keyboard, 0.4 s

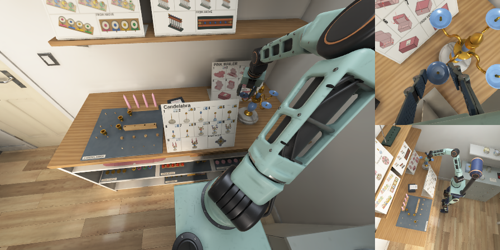R 347 491 611, 16 93 33, 93 -3 -37, 54. Base. Head -7 53. Camera 716, 0 80 60, 100 0 0

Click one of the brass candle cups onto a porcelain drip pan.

> f1 w1 z16
